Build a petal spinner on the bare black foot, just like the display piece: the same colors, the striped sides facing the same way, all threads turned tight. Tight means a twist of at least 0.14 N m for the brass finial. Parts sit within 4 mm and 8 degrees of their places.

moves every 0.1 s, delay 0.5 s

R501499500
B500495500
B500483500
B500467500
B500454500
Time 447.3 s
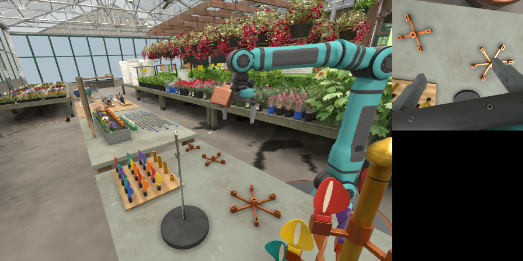C521 R541558427500600500581500441110

B500448500
B500449500
R502498500 B500458500
B500471500
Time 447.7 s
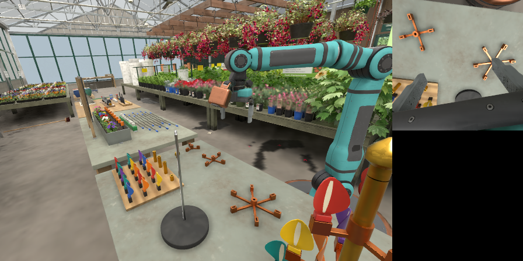C521 R538558429500600500581500441110

hold
hold
hold
hold
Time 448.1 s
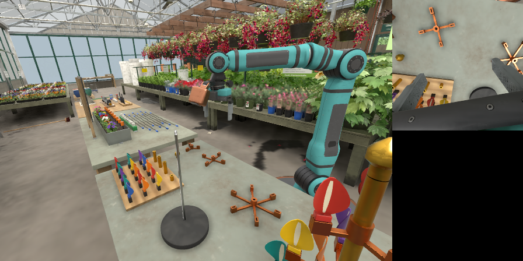C521 R520559442501600500581499441110

hold
hold
hold
R494507496500499500500
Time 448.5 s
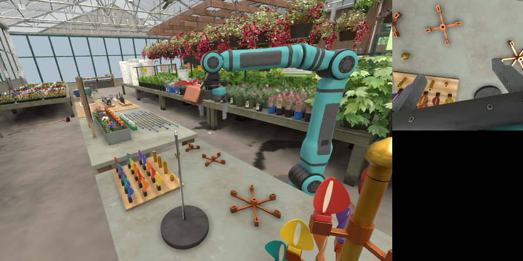C521 R517558445500600500581500441110

R486516492502496499460
R474530487506486497460
R467538484510476494460
R460545482515464493460
R457546482520456494477
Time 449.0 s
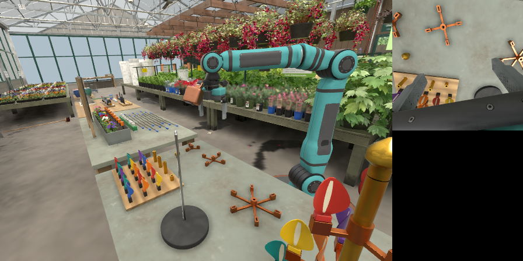C521 R516558445500600500581500441110

R456546482523451497500
R454545482523450500500
R452545481523450504500
R450544480521452508500
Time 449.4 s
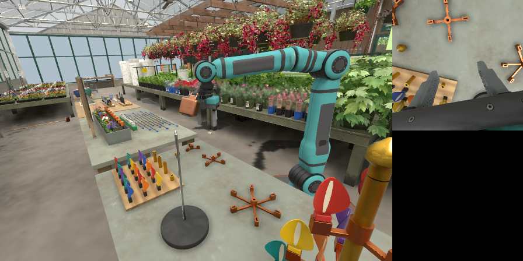C521 R508568441503600507589500455057

R452544478517459509500
R455541478512469508500
R464535481506482506500
R475525487
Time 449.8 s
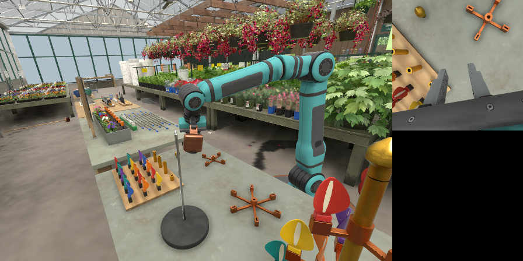C521 R491587433495593535599500515034

R488513494
hold
hold
hold
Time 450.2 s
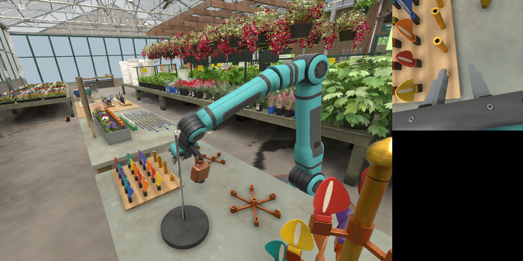C521 R472604424463581545576499564034

hold
hold
R502497500
hold
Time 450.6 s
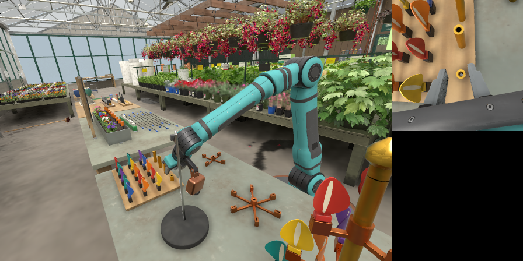C521 R465611420458579544572500569034

hold
hold
R501508502501499500500
R502516502
R502521502
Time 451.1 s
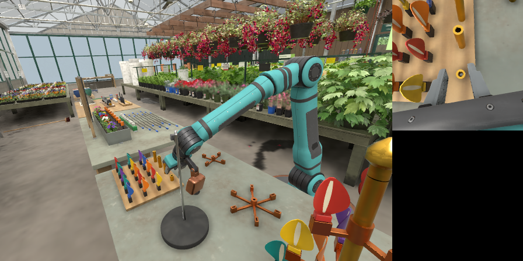C521 R466611420458580544572500569034

R501517501
R501509500
R501503500500500500466
hold
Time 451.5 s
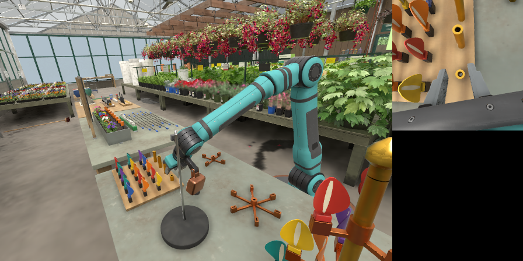C521 R466613421458579544572500570034

hold
hold
R501497500
R501490500
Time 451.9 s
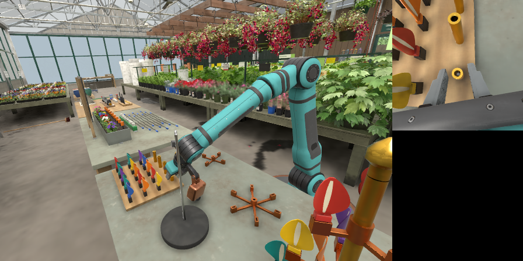C521 R466619421458579544572499570032

R502480500
R506467496
R511456491500500501500
R520447481
R528444473
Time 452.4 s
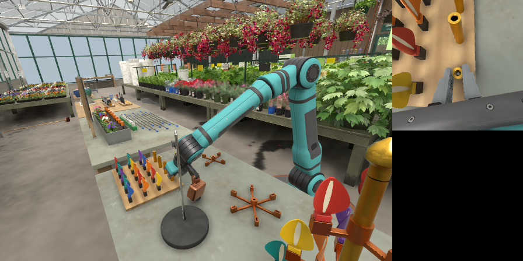C521 R466618421458579544572499570016

R534443466
R536445463
R534446461
R530446459
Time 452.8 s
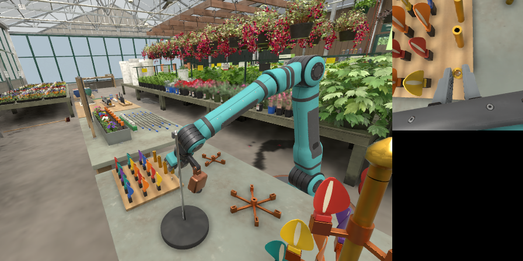C521 R468606419457579544572500570016

R525445456
R519445454
R513445452
R508445451
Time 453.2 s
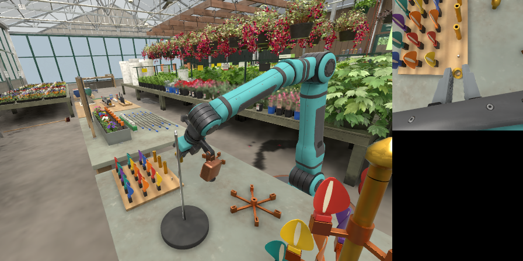C521 R481585406457579544571500570016

R503445450
R499446449
R495448449
R494451451
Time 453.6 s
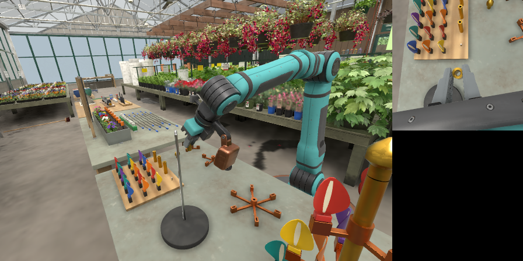C521 R490564390457579544571500570016

R494460460
R496470470
R498483484
R499492494
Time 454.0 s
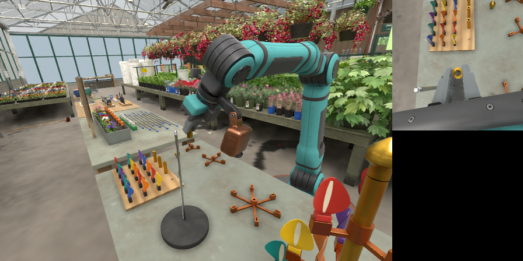C521 R492544371458579544571500570016

hold
hold
hold
hold
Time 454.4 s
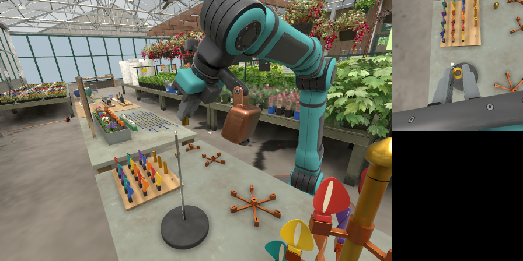C521 R491530356458579544572500570016

R495503505
R489508509
R485510511
R486509510
R492509507499500500500
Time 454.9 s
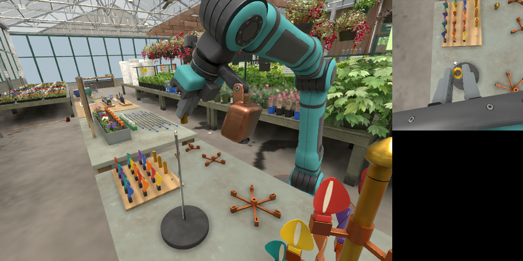C521 R490529355457579544572500570016

R497511504
R501512501
R501514500
R502517500
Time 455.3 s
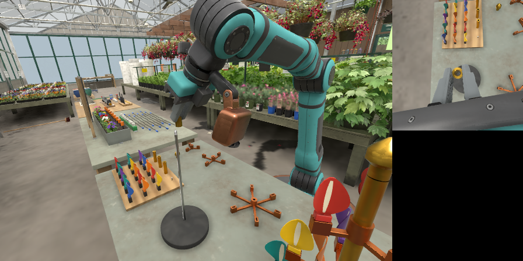C521 R486532358457579544572500570016

R501523500
R502532500
R502541500
R502548500
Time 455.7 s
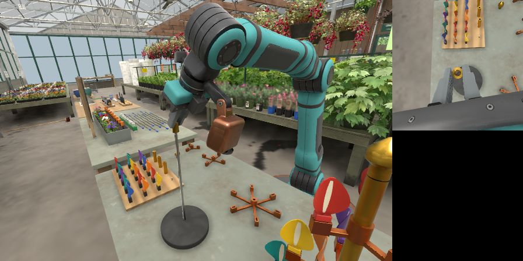C521 R484537360457579544572500570016

R501551500
R501552500
R502552500
R502553500
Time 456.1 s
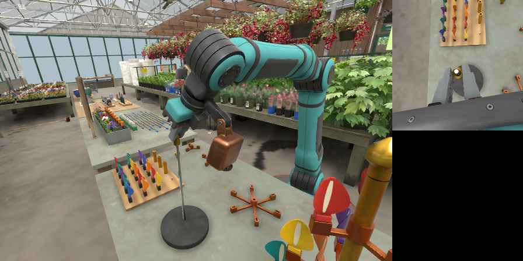C521 R484548360458579544572500570016

R502553500
R502553500
R502553500
R501553500
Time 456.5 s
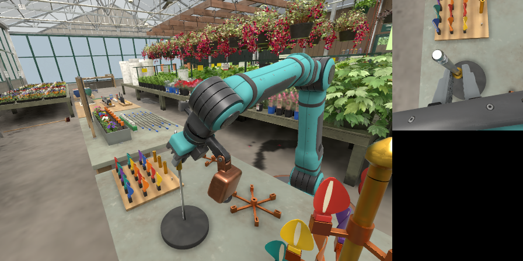C521 R484568360458579544572500570016

R501551500
R502545500
R502537500
R501527500
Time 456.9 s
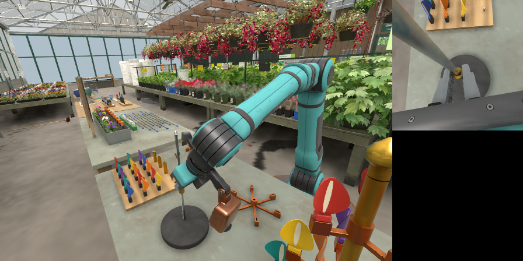C521 R484589360457579544572500570016

R501518500
R502509500
hold
R502501500
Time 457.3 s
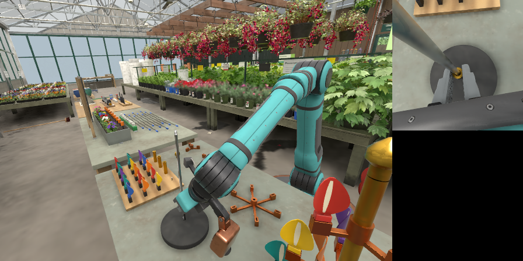C521 R484608360457579544572500570016

hold
hold
R502501500500500499513
hold
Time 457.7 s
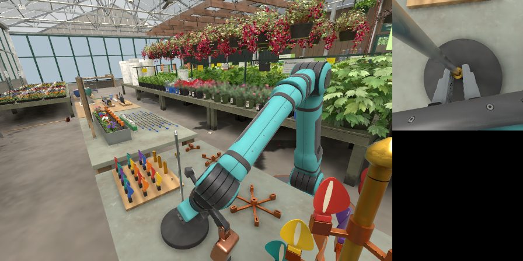C521 R484614360457579544572501570016

hold
hold
R504494498
R509487491
R514479486
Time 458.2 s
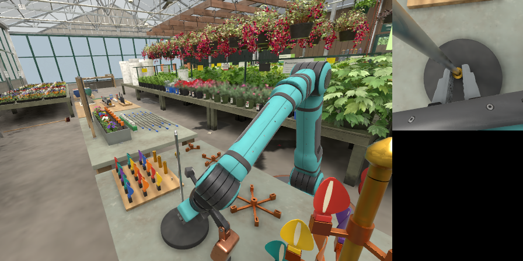C521 R484615360457579544572500570027

R516472484
R519472490
R523477502499501500500
R533486517498501499500
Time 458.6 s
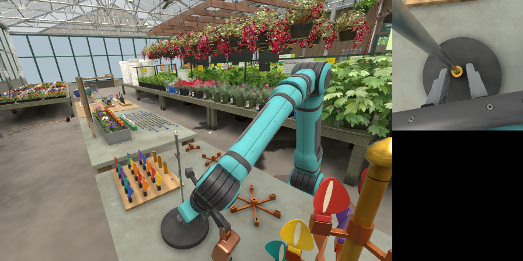C521 R485614359458579544572500570029

R545492528497501498500
R551496536496501496500
R549497544495502495500
R535495552493503494500
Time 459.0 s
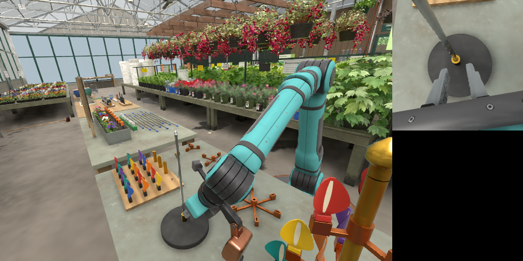C521 R491605354458579544572500570029

R517492560492503494500
R498490563491503494500
R485489563491503493500
R474488559491503493500
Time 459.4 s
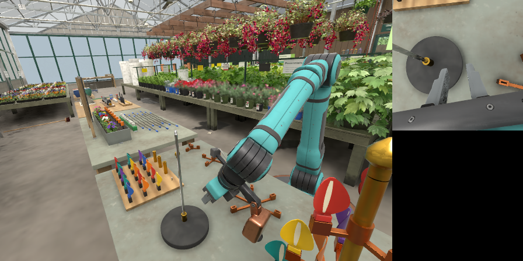C521 R507602366461582541572500569029

R465488555491503494500
R457489548492504495500
R449490541492504495500
R443491531492503495500
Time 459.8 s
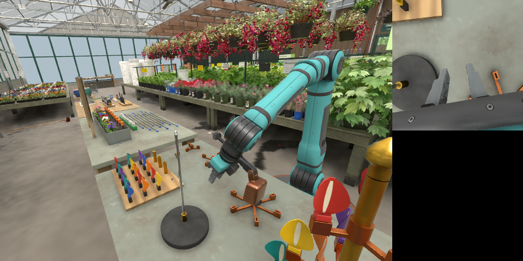C521 R511600388469589533575502566029

R438493520491503495500
R435495509491503495500
R433496501491503495500
R433498494491503495500
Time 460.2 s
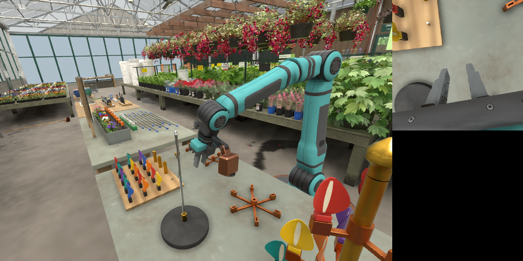C521 R496596408479595523578502563029

R434498488492503496500
R434499485493503497500
R434499484494502498500
R435501485495501498500
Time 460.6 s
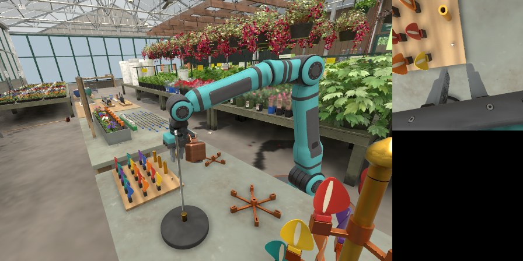C521 R472594414487598512580503559029

R437504486496501499500
R447508488
R463512491
R480511495
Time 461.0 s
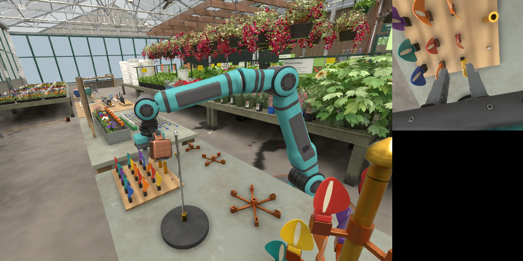C521 R446593409494600502583504556029

hold
R499500499
hold
hold
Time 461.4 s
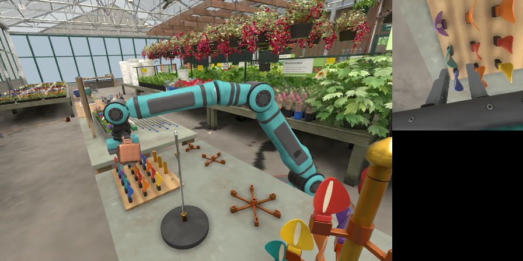C521 R424596403497600497584504554029

hold
hold
R500506501500501500500
R500515502
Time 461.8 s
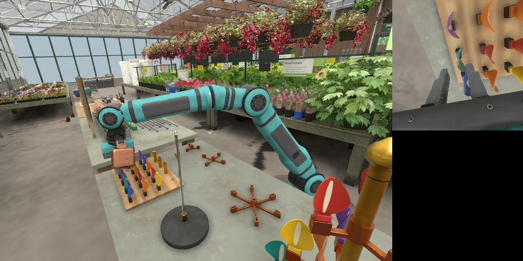C521 R420599402496600497584505554029

R500526502500501500500
R501532501
R501531500
R501527500
R501519500
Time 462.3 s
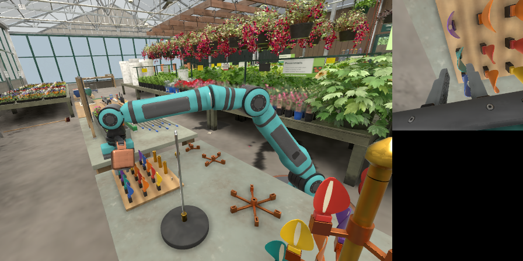C521 R420600402496600498584505554029

R502514501
R502507501
R502502500500500500470
R501499500
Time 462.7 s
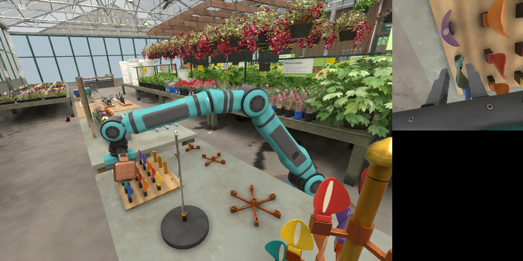C521 R419612402496600498584505553029

hold
hold
R501497500
R501490500
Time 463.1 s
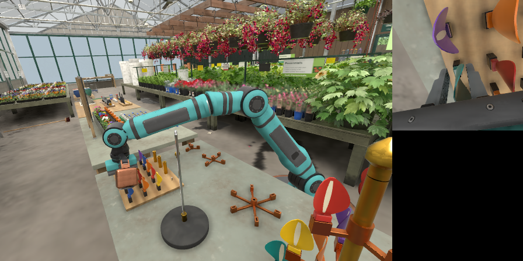C521 R420618402496600498584505553026

R502480500
R504467501
R508457502500501500500
R522451504500502500500
R538451507500504500500
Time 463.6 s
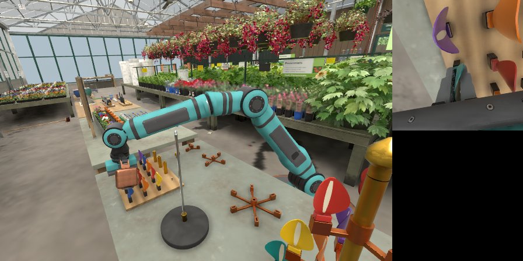C521 R420618402496600498584505553009

R554460510500506500500
R563472512500508500500
R568484513500510500500
R571491513500511500500
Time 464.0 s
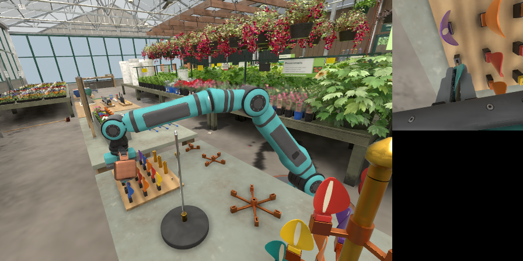C521 R421607403496600498585505553009

R572496512500512499500
R572498510500513499500
R572500504500513500500
R572501497500513500500
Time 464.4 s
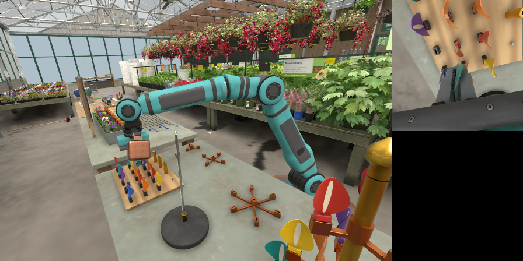C521 R438593407496600498588505547009

R571503488500513500500
R568505480499513499500
R564508471499513499500
R560509463499513499500
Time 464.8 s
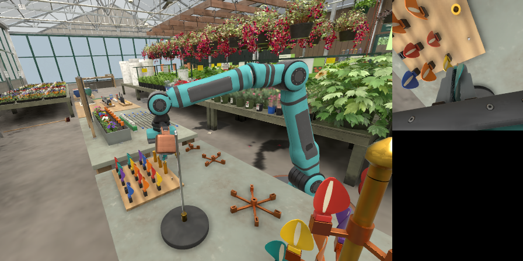C521 R465591412495600499594505533009

R555510455500513500500
R550510450500513500500
R546511446499513500500
R544512445499512499500
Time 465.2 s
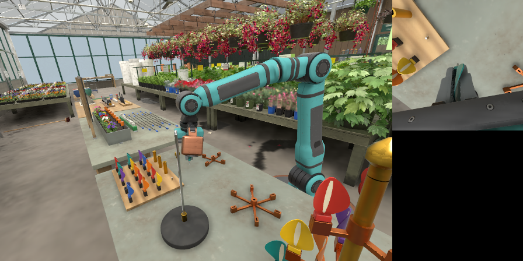C521 R491593410495600500599505515009

R544512444499510500500
R544513444499508500500
R542514445499506500500
R539517449499504499500
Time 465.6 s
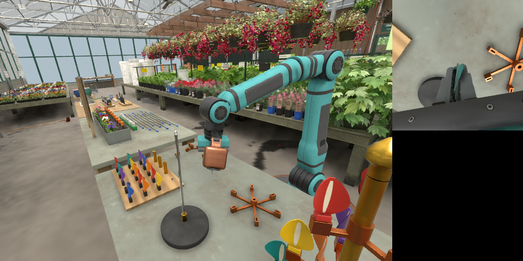C521 R513597395495600501600505498009

R530519461
R520519474
R509512487
R503505495499500500500
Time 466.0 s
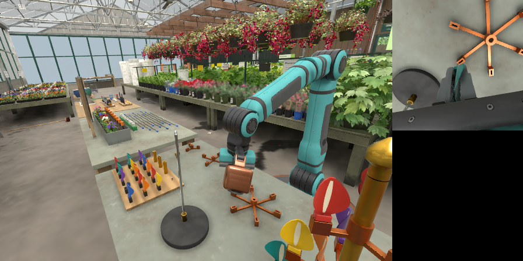C521 R531602374495600502598506484009

hold
hold
hold
hold
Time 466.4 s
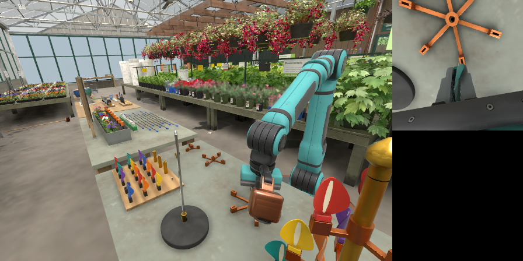C521 R543609359495600502598505480009

hold
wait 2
R500504502500499500500
R500510502
R500513502500499500500
